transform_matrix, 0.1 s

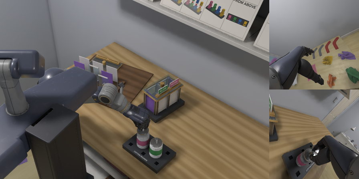R -156 -456 142, -16 -6 -99, -92 -35 17, 4, tips 15 32 124, 16 57 125, 6 45 63, -10 43 56, -22 42 51. L 544 -43 337, 0 0 -100, -100 0 0, 96, tips 15 12 123, 21 -106 124, 4 -106 125, -13 -107 122, -28 -104 102. Base. Camera -668 465 1292, 39 -64 -66, -85 -53 1
right matrix: 0.358 -0.920 -0.162 -0.156 -0.934 -0.353 -0.060 -0.456 -0.002 0.172 -0.985 0.142; gripper: 0.004; thumb: 0.015 0.032 0.124; index: 0.016 0.057 0.125; middle: 0.006 0.045 0.063; ring: -0.010 0.043 0.056; little: -0.022 0.042 0.051
left matrix: 0.000 -1.000 -0.002 0.544 -1.000 0.000 0.002 -0.043 -0.002 0.002 -1.000 0.337; gripper: 0.096; thumb: 0.015 0.012 0.123; index: 0.021 -0.106 0.124; middle: 0.004 -0.106 0.125; ring: -0.013 -0.107 0.122; little: -0.028 -0.104 0.102
base: 0.000 0.000 0.000

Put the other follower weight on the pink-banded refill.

right matrix: 0.353 -0.922 -0.162 -0.157 -0.936 -0.348 -0.059 -0.455 -0.001 0.172 -0.985 0.135; gripper: 0.000; thumb: 0.016 0.045 0.120; index: 0.018 0.045 0.120; middle: 0.006 0.044 0.064; little: -0.021 0.041 0.052
